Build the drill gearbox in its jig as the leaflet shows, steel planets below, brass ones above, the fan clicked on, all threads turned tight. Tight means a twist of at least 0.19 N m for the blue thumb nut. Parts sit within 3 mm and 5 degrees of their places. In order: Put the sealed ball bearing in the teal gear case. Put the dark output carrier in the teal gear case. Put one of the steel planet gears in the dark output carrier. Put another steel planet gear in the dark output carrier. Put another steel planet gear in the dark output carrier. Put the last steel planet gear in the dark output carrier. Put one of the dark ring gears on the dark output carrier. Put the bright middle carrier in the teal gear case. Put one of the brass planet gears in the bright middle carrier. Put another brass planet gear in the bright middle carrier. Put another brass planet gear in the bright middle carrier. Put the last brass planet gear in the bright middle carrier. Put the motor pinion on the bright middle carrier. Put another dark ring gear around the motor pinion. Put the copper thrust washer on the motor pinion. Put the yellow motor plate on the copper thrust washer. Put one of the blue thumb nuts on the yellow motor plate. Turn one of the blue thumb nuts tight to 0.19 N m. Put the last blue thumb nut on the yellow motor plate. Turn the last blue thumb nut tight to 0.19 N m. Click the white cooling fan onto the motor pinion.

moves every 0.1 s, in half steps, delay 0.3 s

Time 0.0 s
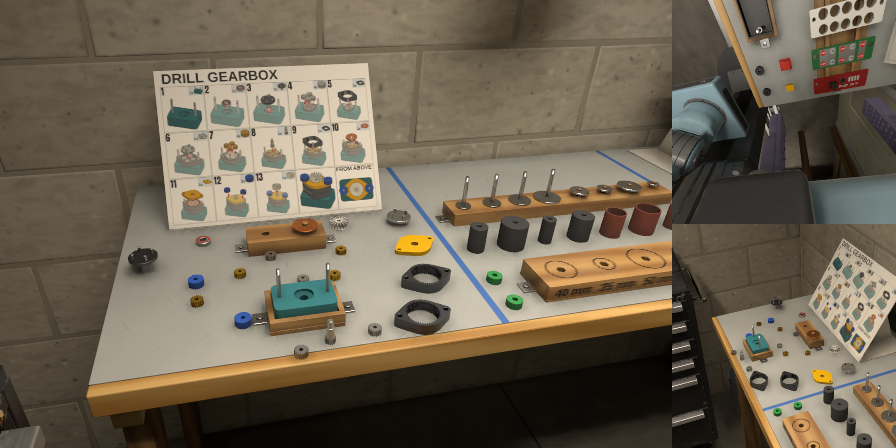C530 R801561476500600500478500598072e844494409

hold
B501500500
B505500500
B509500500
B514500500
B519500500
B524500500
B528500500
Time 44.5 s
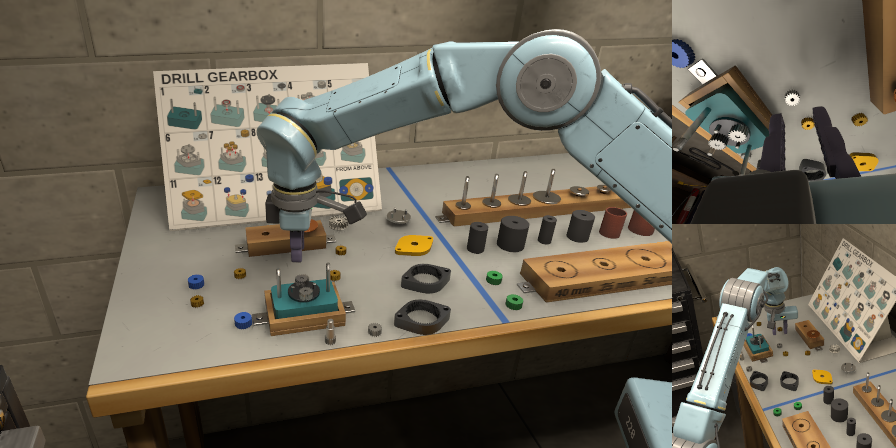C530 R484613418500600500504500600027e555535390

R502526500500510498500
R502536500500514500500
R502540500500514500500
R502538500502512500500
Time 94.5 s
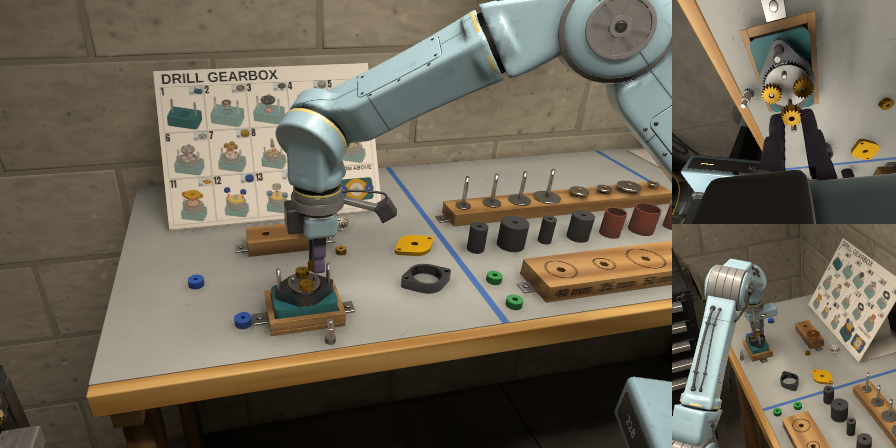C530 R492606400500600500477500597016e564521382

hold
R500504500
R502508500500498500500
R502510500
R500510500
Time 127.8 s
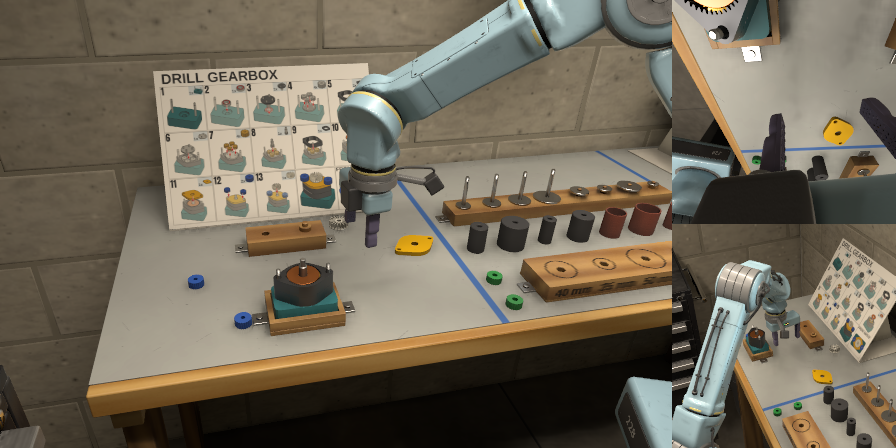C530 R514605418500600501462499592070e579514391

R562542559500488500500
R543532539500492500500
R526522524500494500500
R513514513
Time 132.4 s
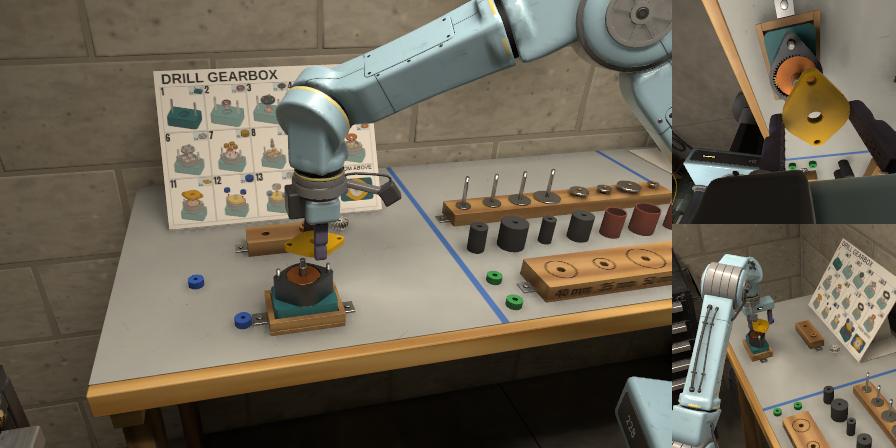C530 R492598396500600501476499597058e566518380

hold
hold
R500502500
R500506500
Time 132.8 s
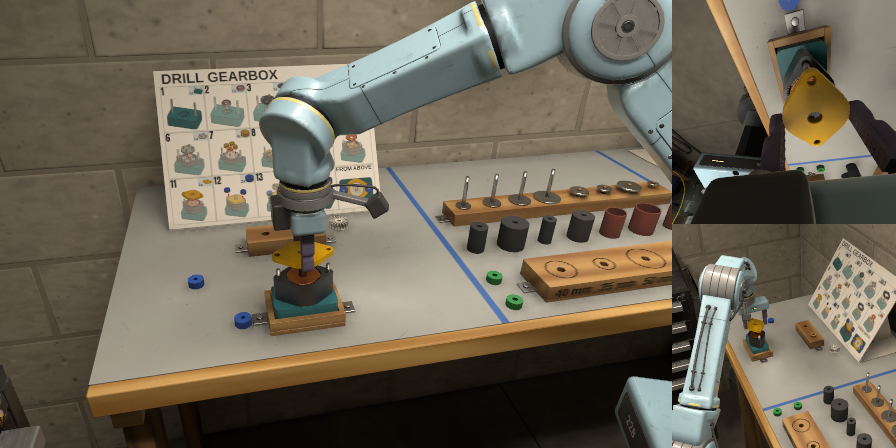C530 R489600393500600501478500598058e563520378

R500508500
R500510500500502500500
R500510500
R500510500
R500510500
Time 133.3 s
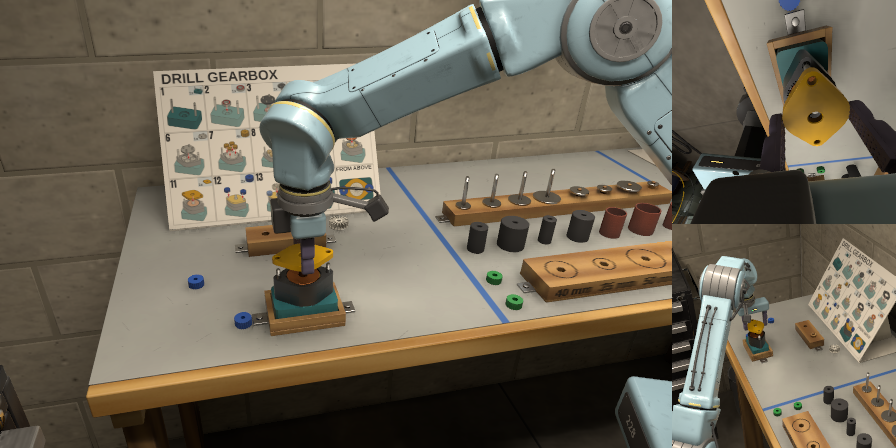C530 R489601393500600501478500598058e563520379

R500510500
R500510500
R500510500
R500512500
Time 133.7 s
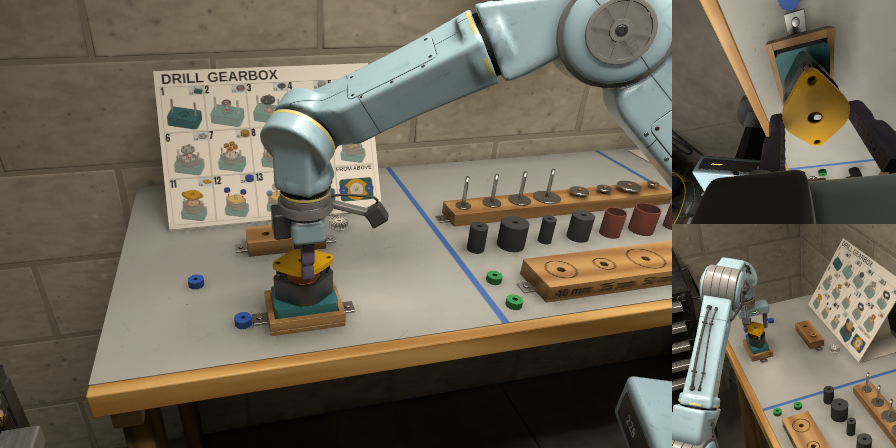C530 R489603393500600501479500598058e562521379

R500512500
R500510500
R500510500
R500508500
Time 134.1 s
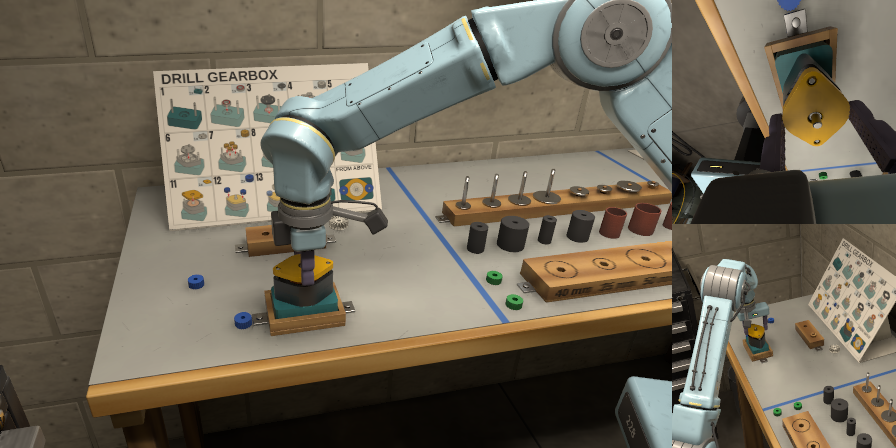C530 R489605393500600501479500598058e562522379

hold
hold
R500502500500500500510
R500502500500500500506
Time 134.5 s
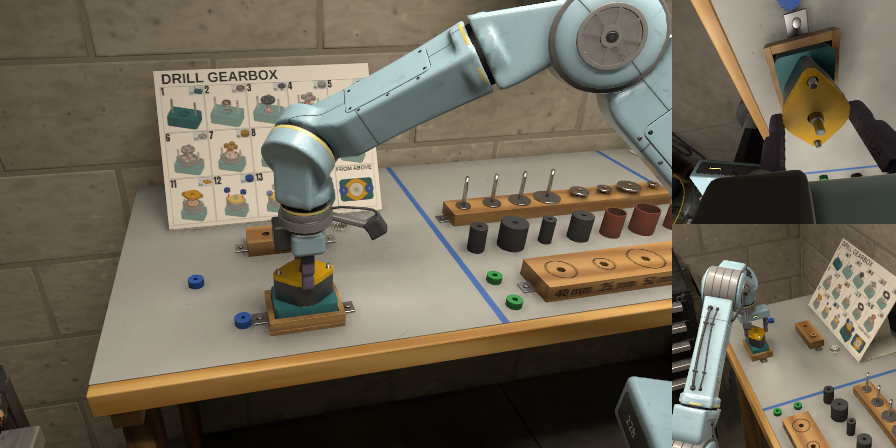C530 R489608393500600501479499598058e561523379

hold
hold
hold
R500498498
R500492498
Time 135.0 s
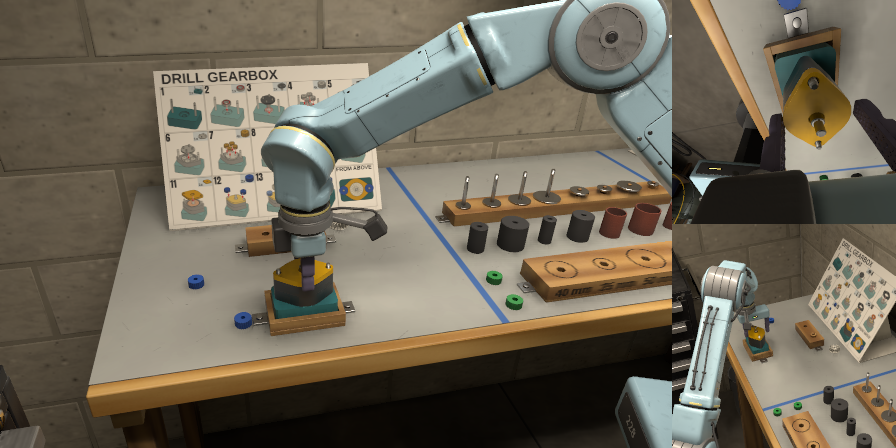C530 R489608393501600501479499598064e561523379

R500484498
R500470500
R500452500
R490450499500504498471
R472462498500510496500
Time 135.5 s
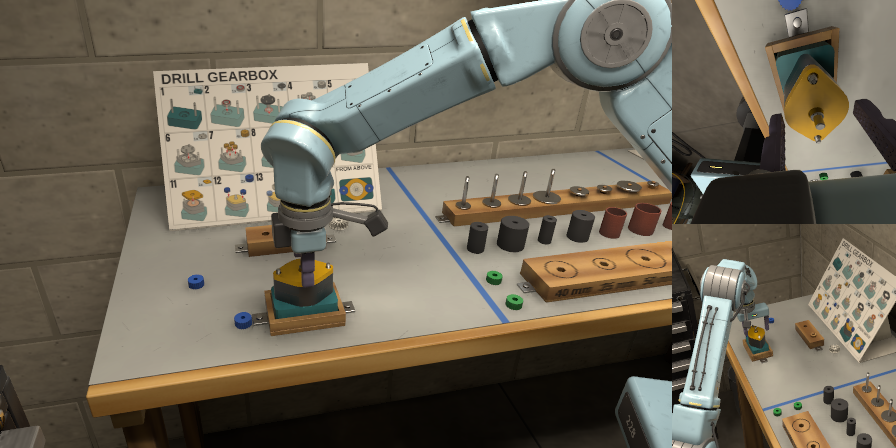C530 R489605393500600501479499598064e562522379

R450488494501518492500
R434514495501526488500
R428538495501530486500
R432558495501528488500
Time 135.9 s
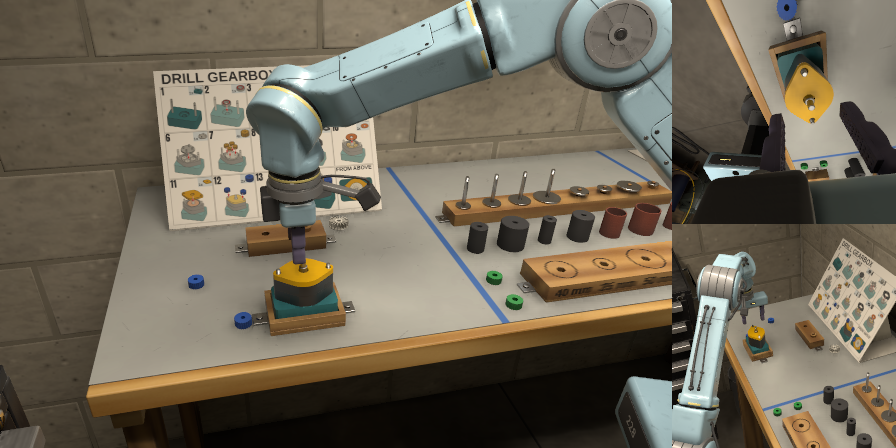C530 R485596393502600501484500599045e561521377

R438572494501526490500
R456574497499520492500
R472572498498512496500
R488552499
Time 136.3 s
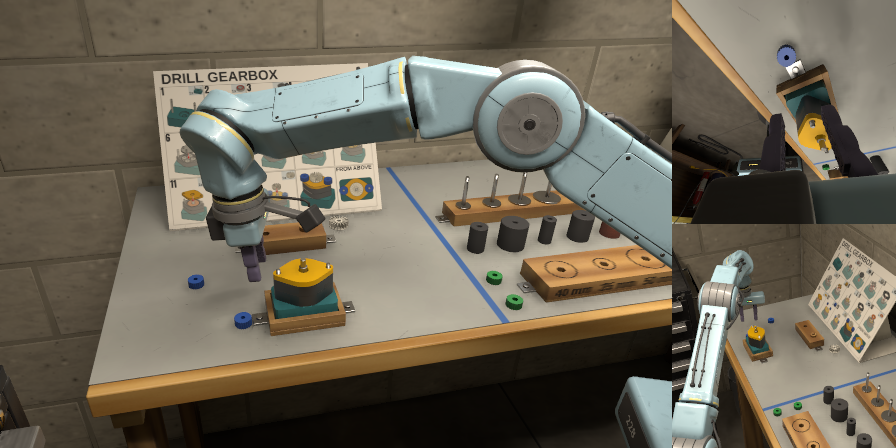C530 R470605391512599500505500600035e545540375

R496534500
R500518500
hold
hold
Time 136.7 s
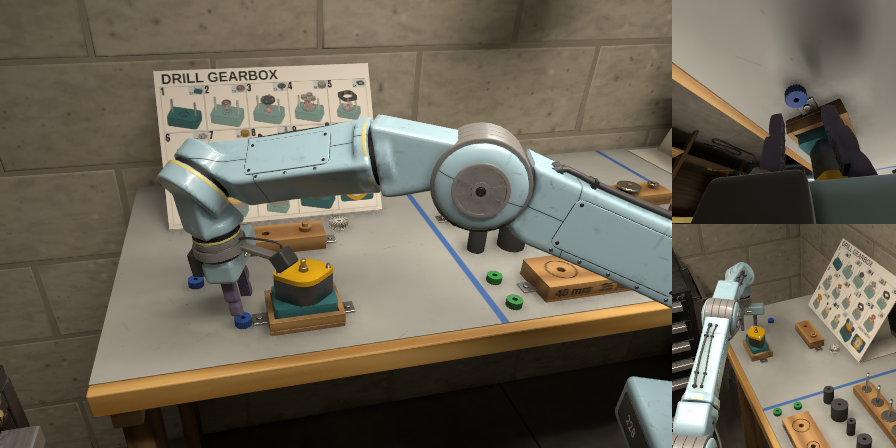C530 R465618391514599498513500599035e536557374

hold
R500504500
R500508500
R500516502
R500522502
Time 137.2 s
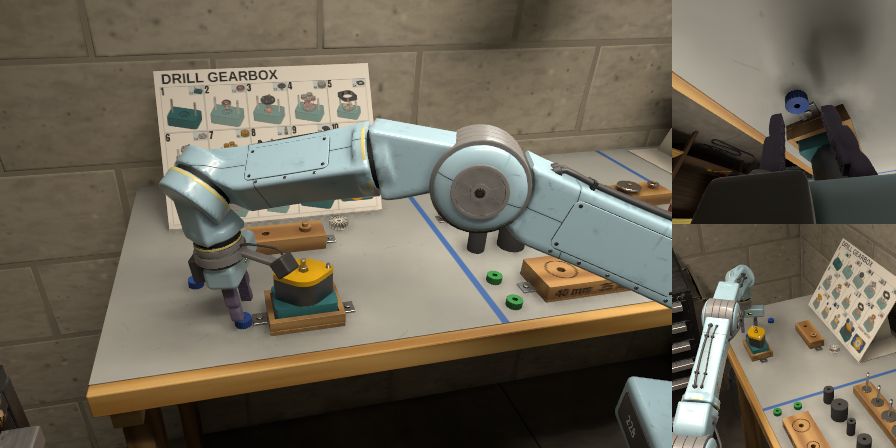C530 R465620391514599498513500599035e536558374

R500520500
R500512500
hold
R500502502
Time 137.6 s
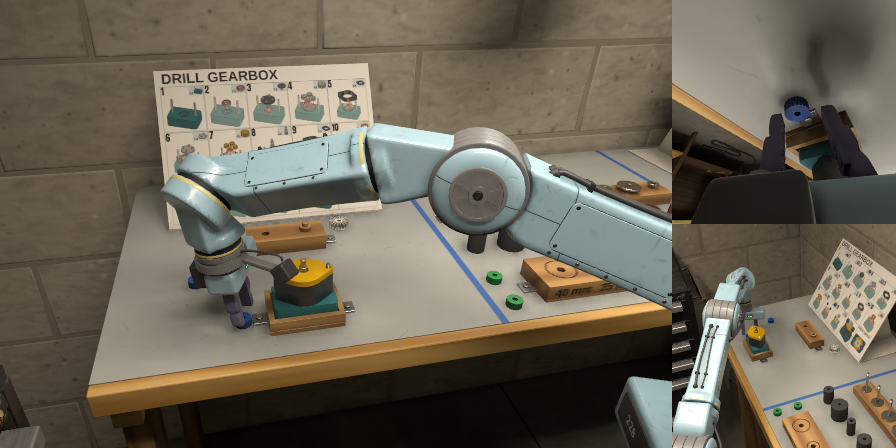C530 R465623391514599498513500599035e536559375

R500500502500500498465
hold
hold
hold
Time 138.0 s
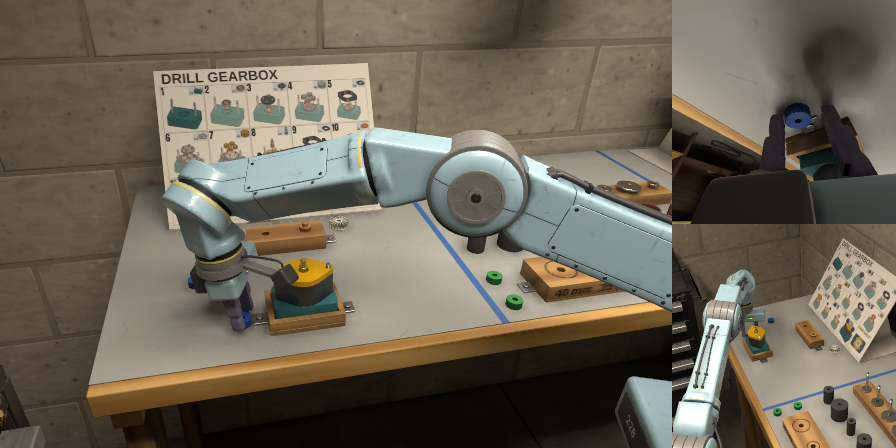C530 R465624391514599498513500599035e535560375

hold
hold
hold
hold
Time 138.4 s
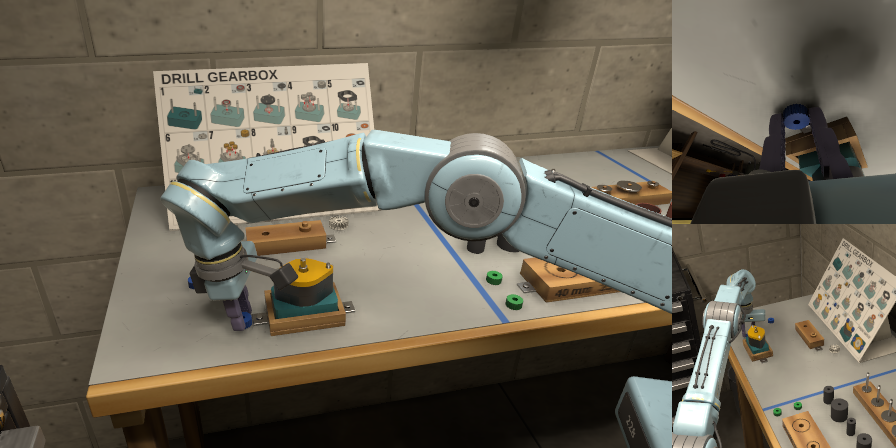C530 R465624392515599498513500599023e535561375

R500488500
R500472500
R502448500
R508428503
R522408506
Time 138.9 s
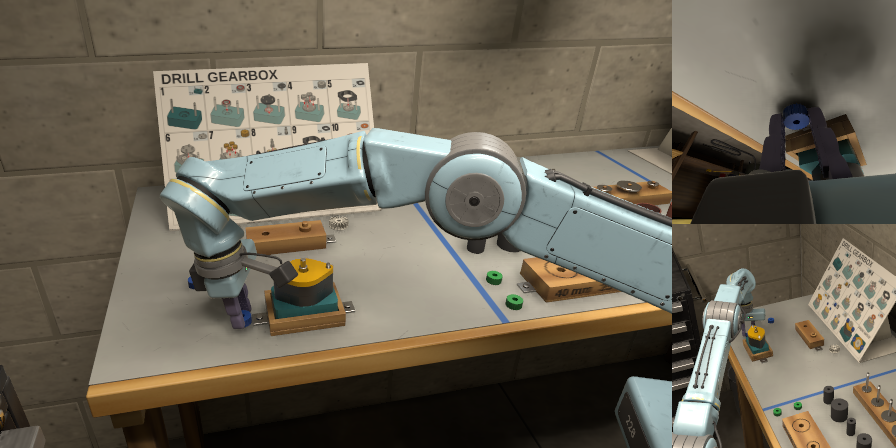C530 R464623392515599498513500599023e535560375

R533406510500500500500e537430509
R547432513
R555468516
R543498511
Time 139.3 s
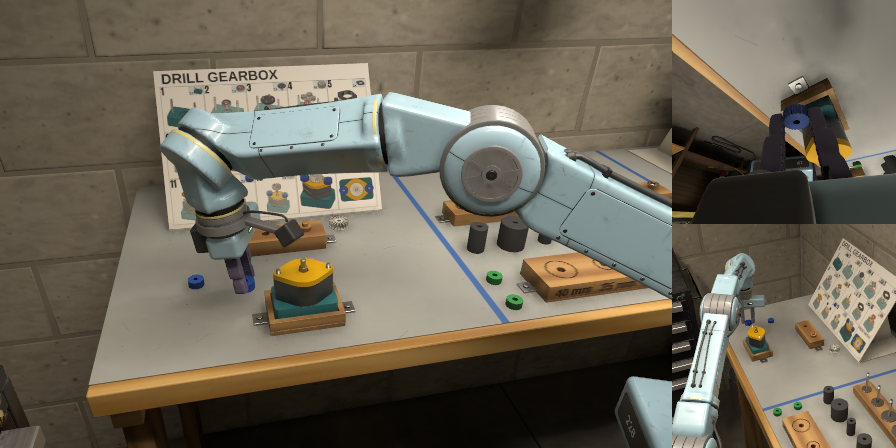C530 R468606392515599498513500599023e538552374

R524512508
R508512503
hold
hold
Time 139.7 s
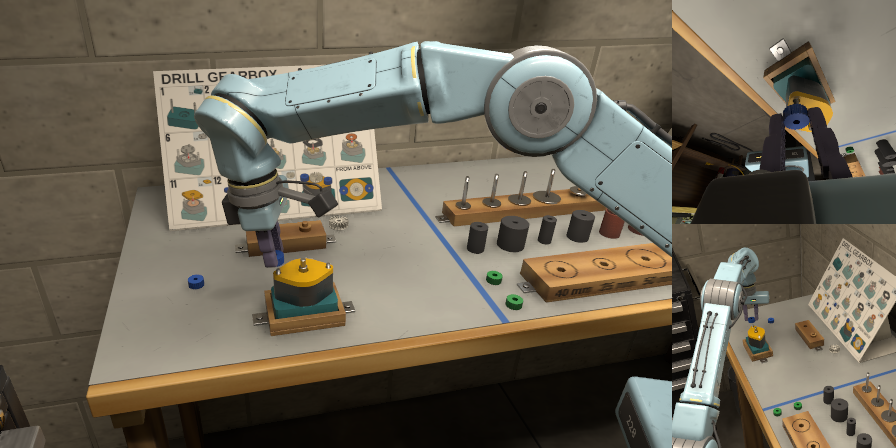C530 R478600395515599498513500599023e547537377

hold
R500504500
R500508502
R500510502
R500508500
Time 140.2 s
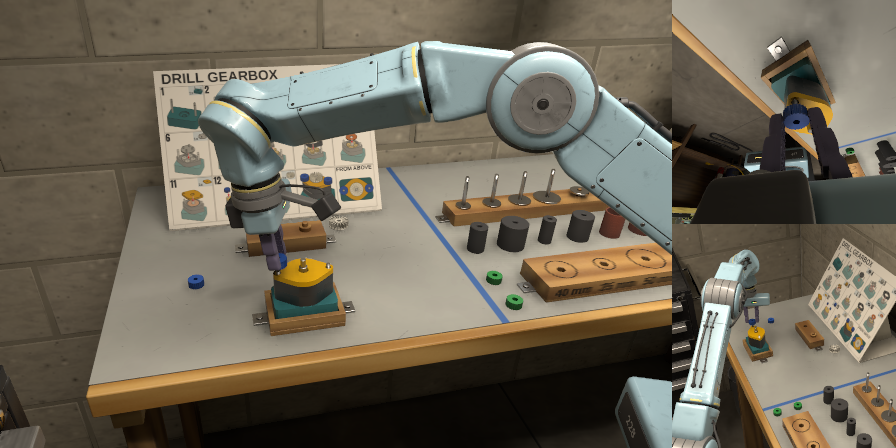C530 R478601395515599498513500599023e548537377

R500506500
R500508500
hold
R500502500
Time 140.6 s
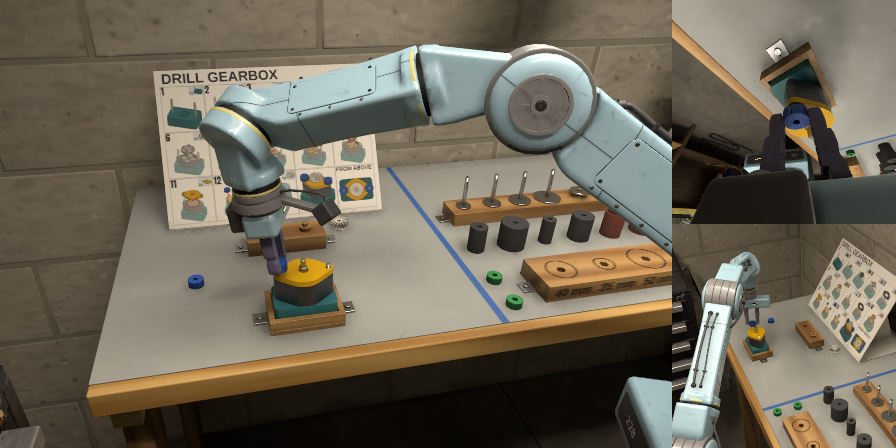C530 R478603396515599498513500599023e548537378

hold
hold
R500502500500500500510
R500502500500500500506
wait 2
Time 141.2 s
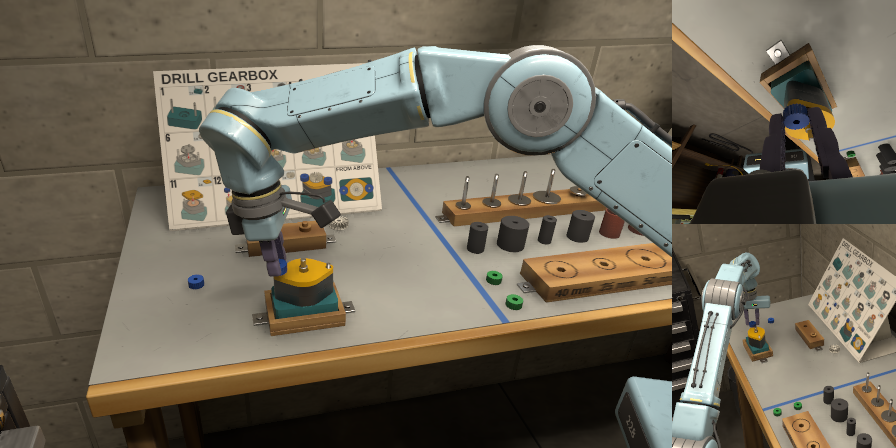C530 R478603396515599498513500599023e548537378

R500500500502500504500
R500500498503500512500
R500500496503500518500
R500498496503500520500
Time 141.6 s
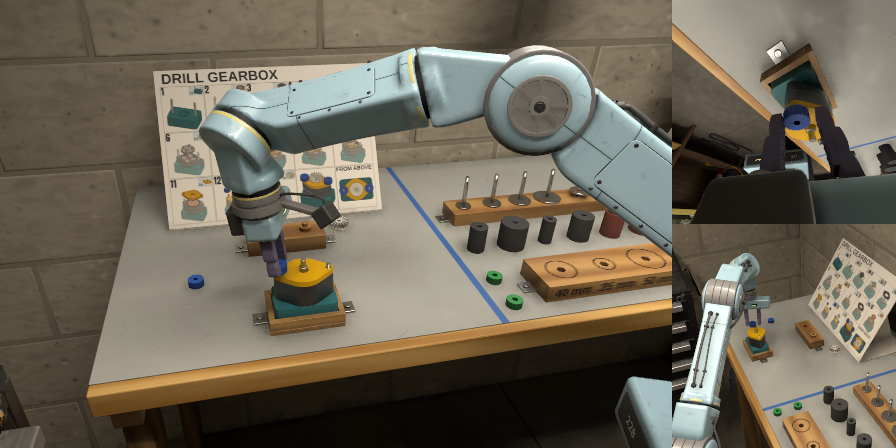C530 R478604395515599498513500599029e548537378

R500498498501494516500
R502498500499480508500
R506500500500456502500
R510502501500428500500
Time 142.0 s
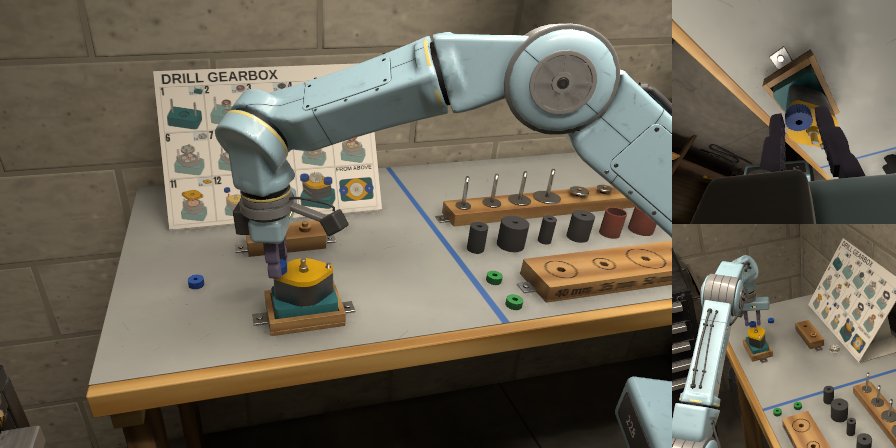C530 R478604395503600500513499599029e553531378

R512500505500410500500
R510500507500404500500
R510500507500404500500
R509500509500404500500
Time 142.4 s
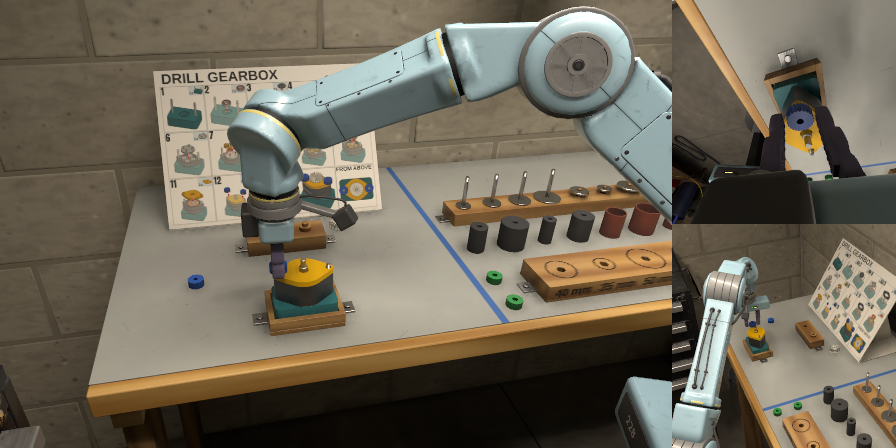C530 R479604395500600500479500598029e555529380

R507500511500402500500
R505500510500402500500
R503500510500404500500
R499500512500404500500
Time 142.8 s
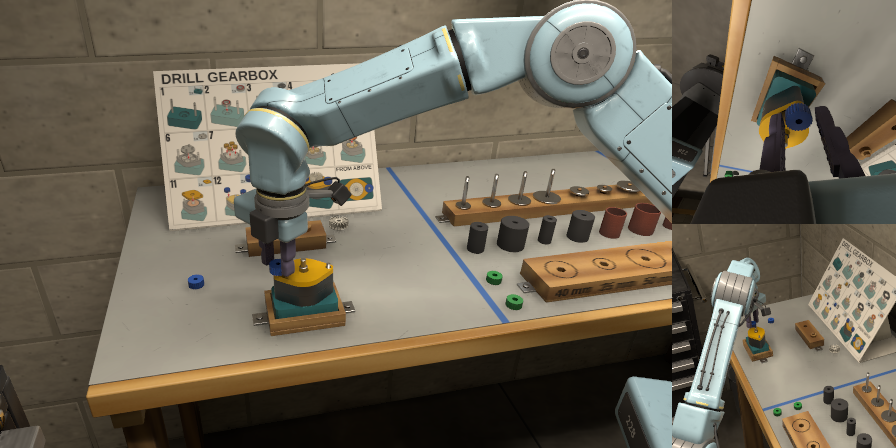C530 R481604396500600500419500559029e558529385

R497500510500418500500
R496500506500446500500
R496500502500470500471
hold
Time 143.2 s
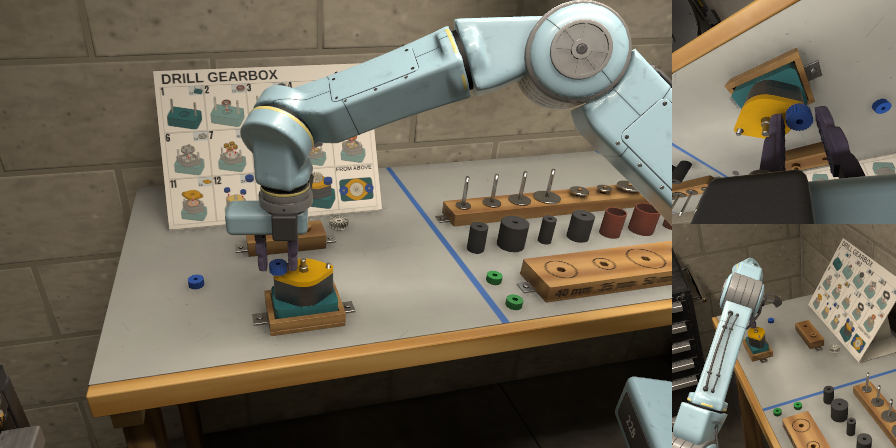C530 R482604399500600501401500488029e559530390

hold
hold
hold
hold
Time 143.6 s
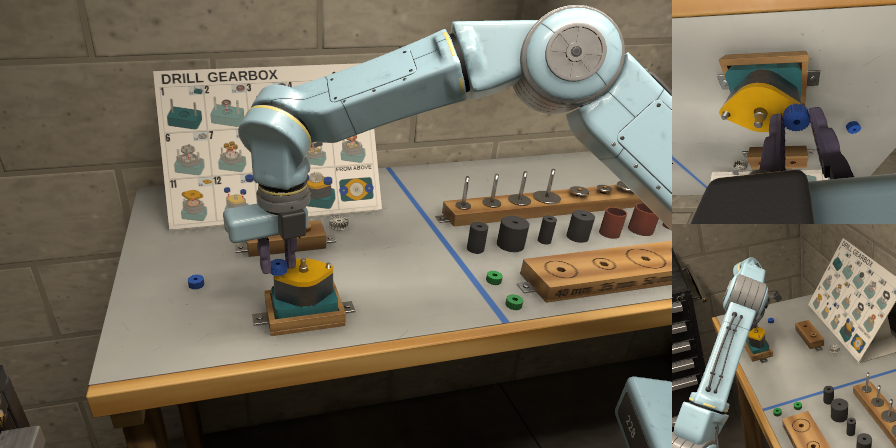C530 R481604400500600501408500462024e559532392

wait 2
R500500496500542500500e502498498
R501500492500584500500
R501500490500600502500
R499500490500604502500
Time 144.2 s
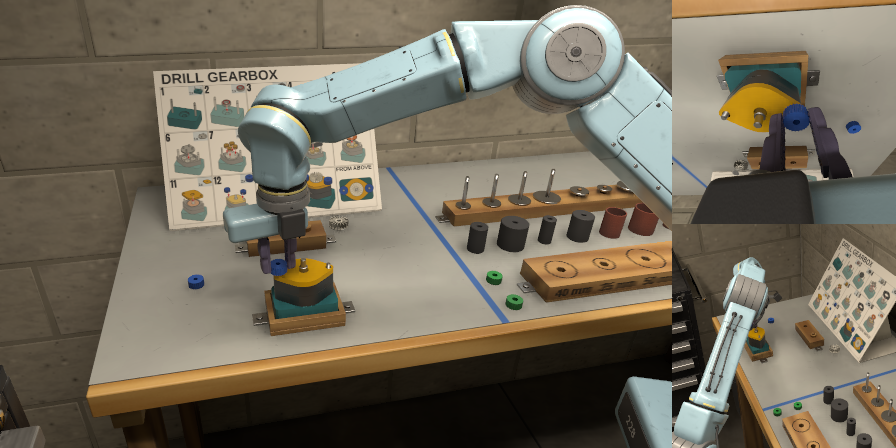C530 R481604399500600501407500462023e559532392

R497500490500604500500
R495500492500604500500
R492500493500606500500
R490500493500608500500
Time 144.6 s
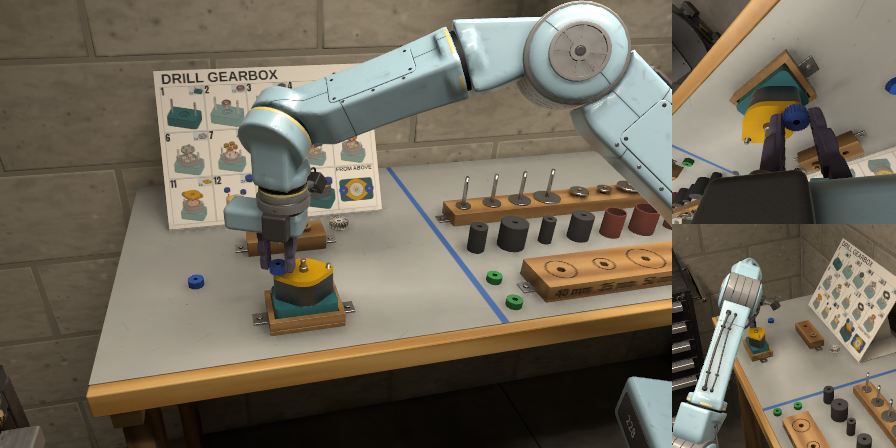C530 R481604397500600501405500532023e559530388

R490500495500610500500
R490500497500610500500
R490500499500608500500
R490500503500608500500
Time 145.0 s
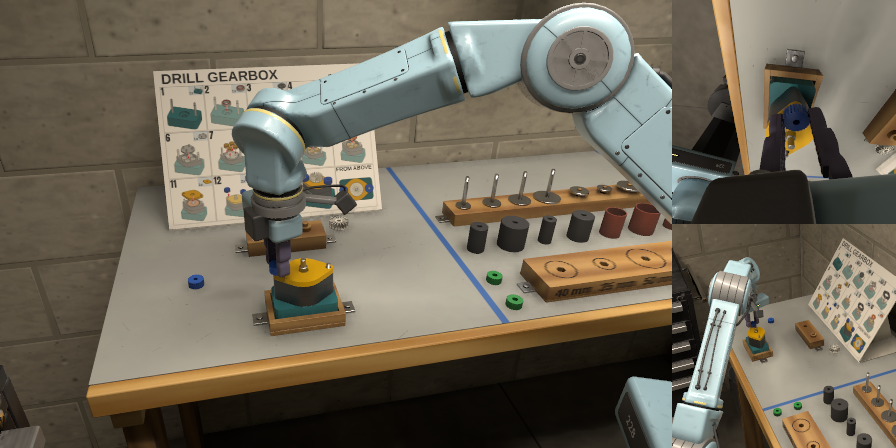C530 R480604396500600500457499590023e556529382

R490500503500610500500e487510483
R492500505500610500500
R493500508500610500500
R495500510500612500500
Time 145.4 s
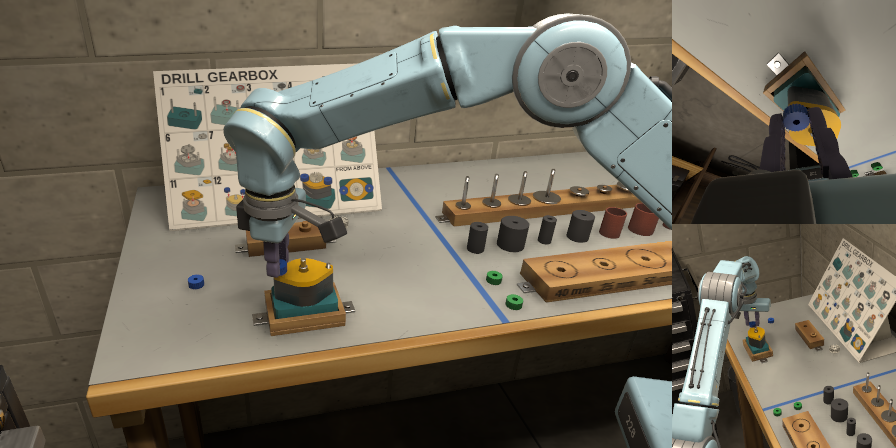C530 R477604396500600501537500593023e553530376

R497500510500614500500
R499500510500616500500
R501500510500616500500
R503500510500614500500
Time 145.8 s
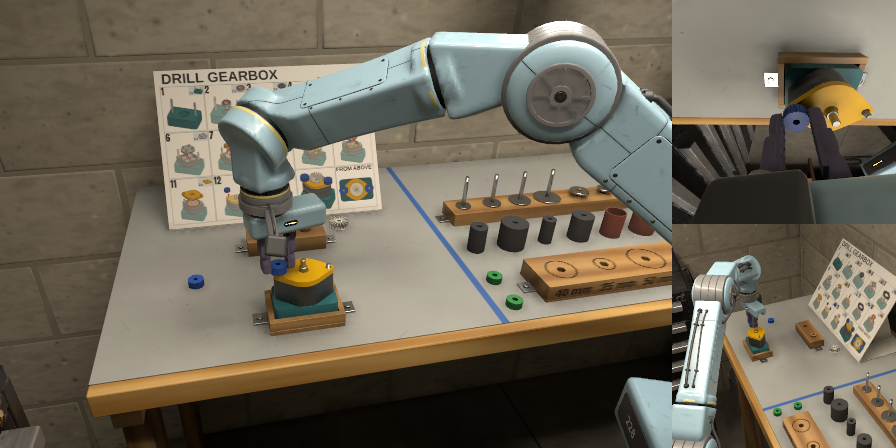C530 R476604398500600501594500533023e550532372

R505500508500614500500
R508500507500614500500
R510500507500616500500
R510500503500614500500
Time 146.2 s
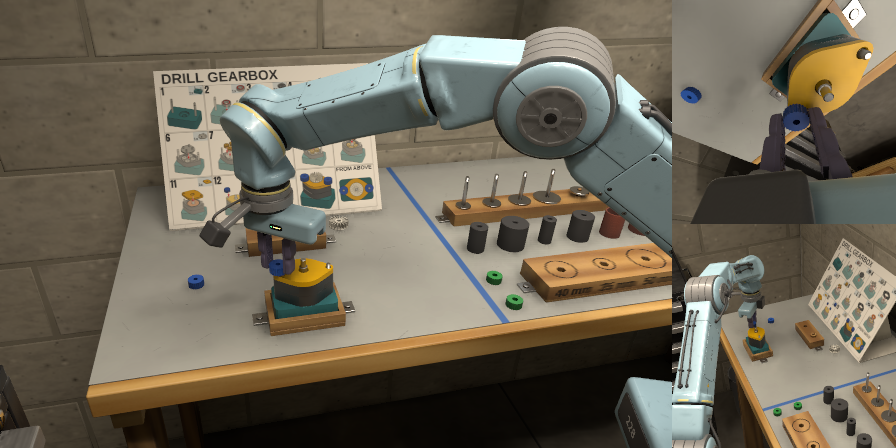C530 R476604400500600500591500458023e548533367

R510500501500610500500
R508500501500584500500
R504500500500548500510
R502500500500522500506
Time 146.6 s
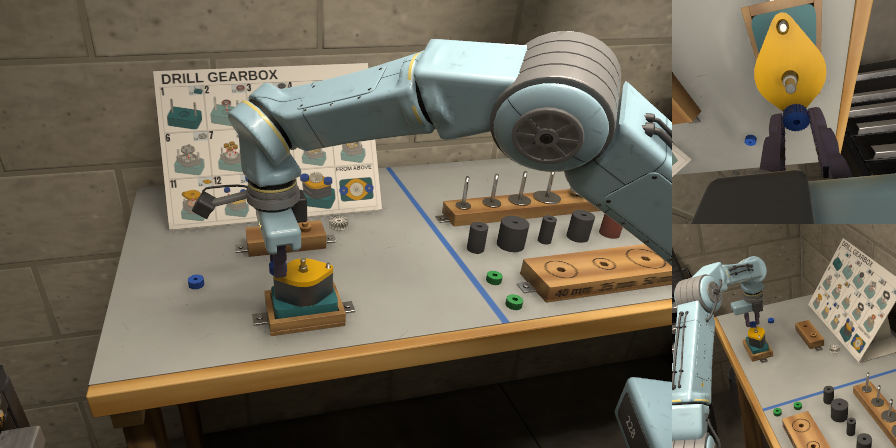C530 R478604401500600500516500401023e546534361

hold
hold
hold
R500500502500488500500e505494510
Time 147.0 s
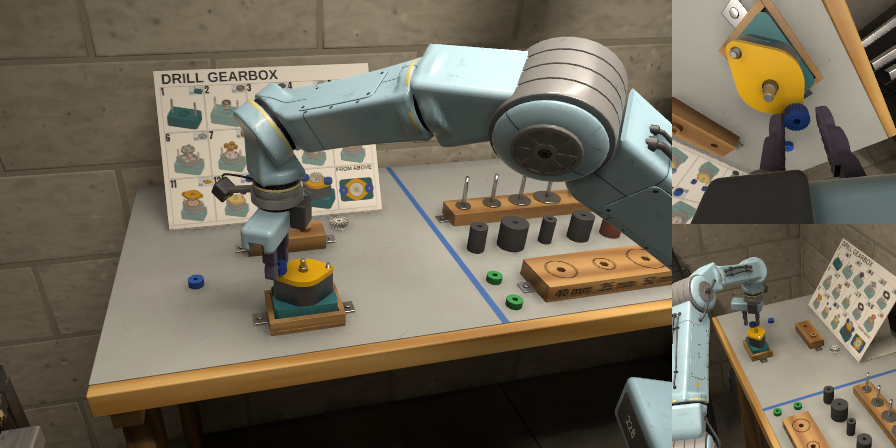C530 R479604401500600500473500404031e545534358

R498498504500472500500
R494498504500438500500
R488500499500406500500
R486500499500392502500
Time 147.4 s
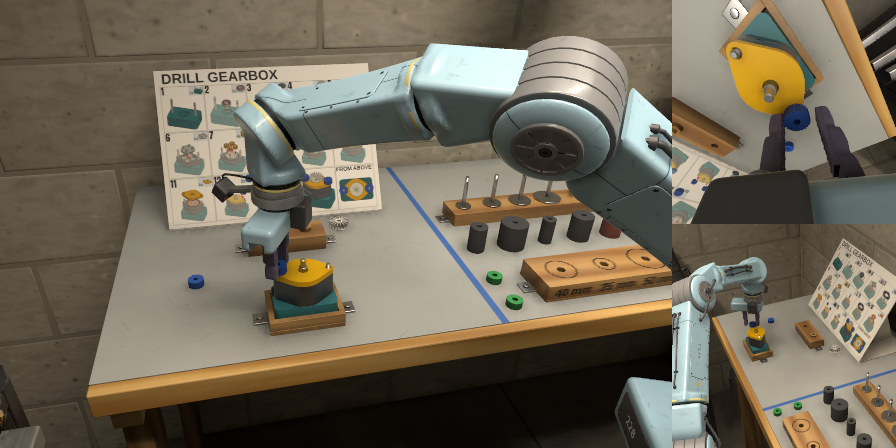C530 R479604401500600500476500403029e546534359

R488500495500388500500
R491500491500386500500
R491500489500388500500
R493500489500388500500
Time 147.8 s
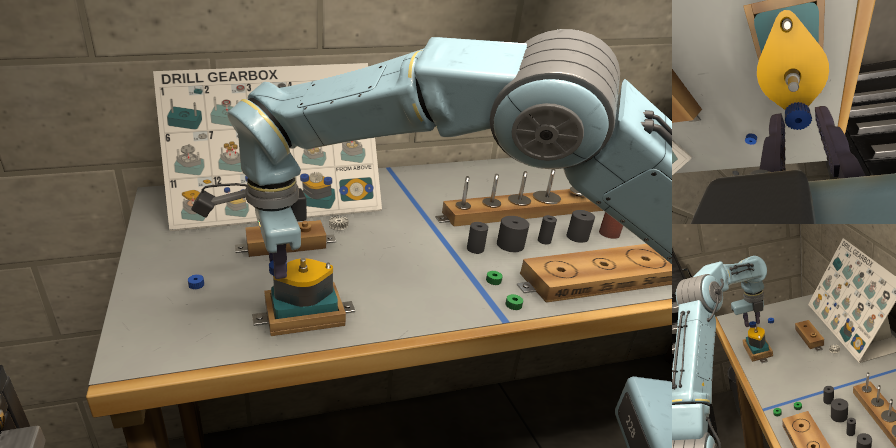C530 R477604402499600500537500407029e547533364

R495500488500388500500
R499500486500388500500
R503500486500390500500
R505500486500390500500
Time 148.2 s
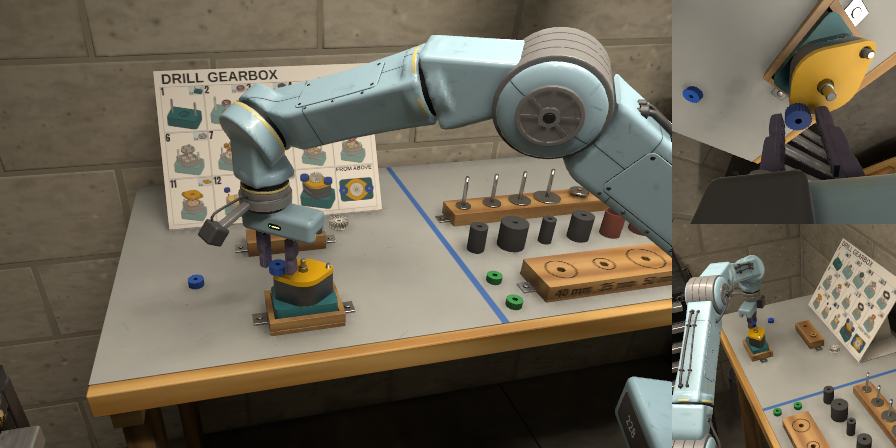C530 R475604400500600500595500468029e548533369

R507500488500388500500
R509500491500386500500
R513500493500388500500
R514500495500388500500
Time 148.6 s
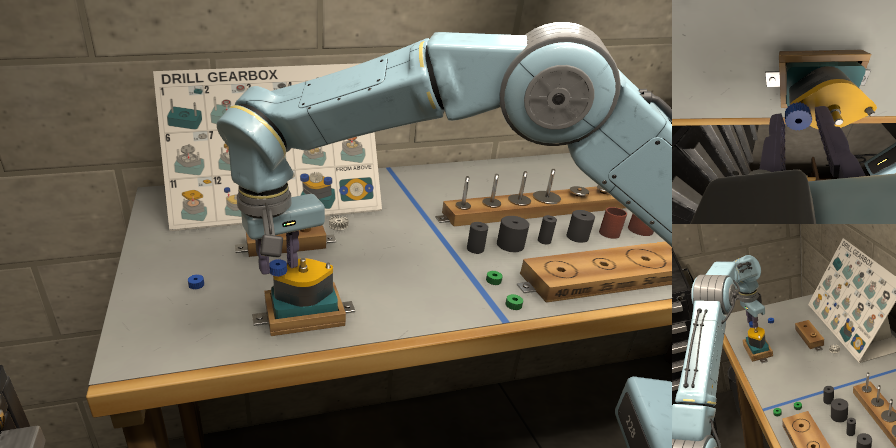C530 R475604397500600500587500550029e550532373

R514498499500390500500
R512500501500390500500
R512500503500392500500e518496531
R512500507500394502500e518498533
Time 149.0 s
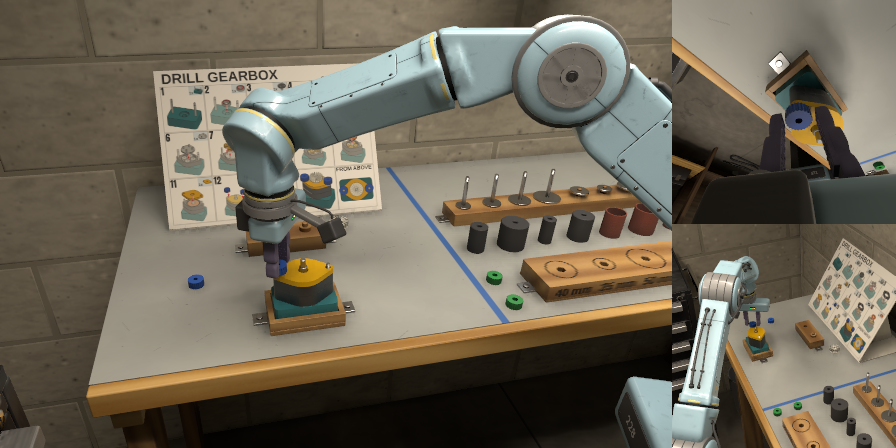C530 R478604395500600500518500598029e554530377

R511500509500394502500e516500531
R509500509500394500500
R505500512500396500500
R503502514500398500500
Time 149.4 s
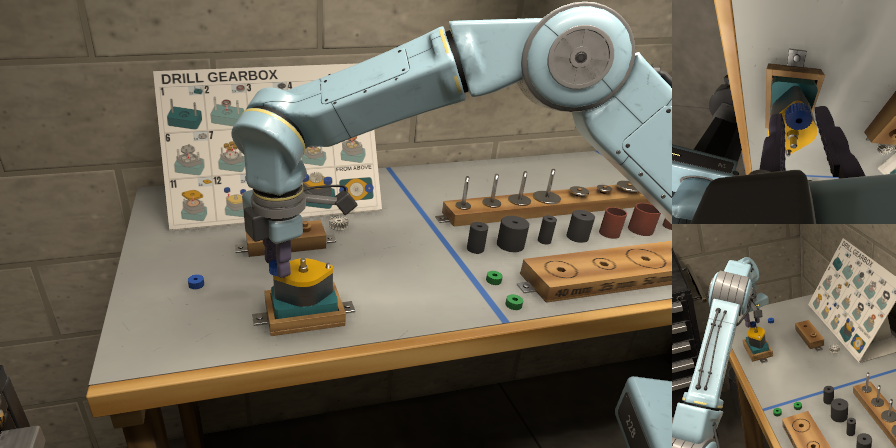C530 R480604396500600500440500580029e557529384

R501500512500398500500
R499500510500410500500
R497500508500438500500
R496500504500464500471
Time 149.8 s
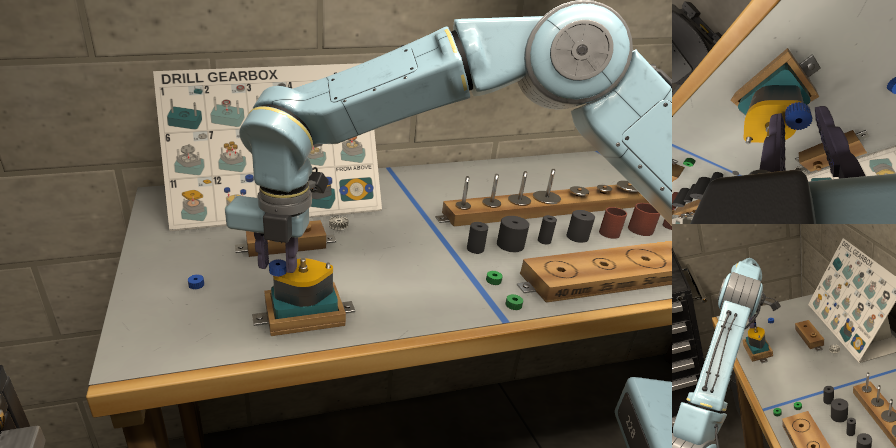C530 R482604398500600500401500513029e559530390

hold
hold
R500500500500500500500
hold
